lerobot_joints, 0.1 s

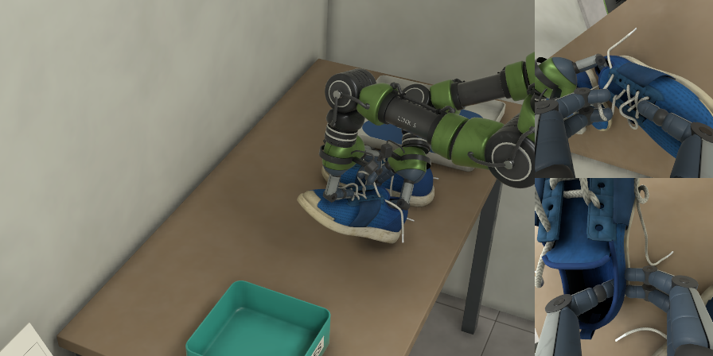R joints -11 9 57 56 -81 12, 490 21 60, 37 56 -74, 83 -56 -1, 0, tips 0 -9 127, 12 8 131, -12 8 128. L joints -14 11 82 -15 -92 -103, 504 89 153, -21 -37 -90, 38 82 -42, 31, tips 0 25 129, 12 -25 131, -12 -20 125. Torso joints 823. Base. Camera 23 1437 1213, 37 -72 -59, -89 -45 -1
{"right_j1.pos": -11.3, "right_j2.pos": 9.1, "right_j3.pos": 56.8, "right_j4.pos": 56.1, "right_j5.pos": -81.5, "right_j6.pos": 12.4, "right_grip.pos": 0, "right_thumb_x.pos": 0.0, "right_thumb_y.pos": -9.3, "right_thumb_z.pos": 127.5, "right_index_x.pos": 11.5, "right_index_y.pos": 8.5, "right_index_z.pos": 131.1, "right_middle_x.pos": -11.5, "right_middle_y.pos": 7.7, "right_middle_z.pos": 128.4, "left_j1.pos": -13.7, "left_j2.pos": 11.5, "left_j3.pos": 81.6, "left_j4.pos": -15.0, "left_j5.pos": -91.5, "left_j6.pos": -102.6, "left_grip.pos": 24, "left_thumb_x.pos": 0.0, "left_thumb_y.pos": 25.3, "left_thumb_z.pos": 128.6, "left_index_x.pos": 11.5, "left_index_y.pos": -24.6, "left_index_z.pos": 130.6, "left_middle_x.pos": -11.5, "left_middle_y.pos": -20.4, "left_middle_z.pos": 124.9, "t1.pos": 822.6, "forward.pos": 0.0, "left.pos": 0.0, "turn_left.pos": 0.0}

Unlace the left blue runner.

{"right_j1.pos": -11.1, "right_j2.pos": 8.4, "right_j3.pos": 55.7, "right_j4.pos": 55.9, "right_j5.pos": -80.4, "right_j6.pos": 10.6, "right_grip.pos": 0, "right_thumb_x.pos": 0.0, "right_thumb_y.pos": 5.2, "right_thumb_z.pos": 117.7, "right_index_x.pos": 11.5, "right_index_y.pos": -4.4, "right_index_z.pos": 122.6, "right_middle_x.pos": -11.5, "right_middle_y.pos": -4.6, "right_middle_z.pos": 121.3, "left_j1.pos": -13.5, "left_j2.pos": 11.5, "left_j3.pos": 81.3, "left_j4.pos": -14.3, "left_j5.pos": -91.5, "left_j6.pos": -102.5, "left_grip.pos": 27, "left_thumb_x.pos": 0.0, "left_thumb_y.pos": 29.2, "left_thumb_z.pos": 131.6, "left_index_x.pos": 11.5, "left_index_y.pos": -25.1, "left_index_z.pos": 130.4, "left_middle_x.pos": -11.5, "left_middle_y.pos": -19.9, "left_middle_z.pos": 127.0, "t1.pos": 821.4, "forward.pos": 0.0, "left.pos": 0.0, "turn_left.pos": 0.0}
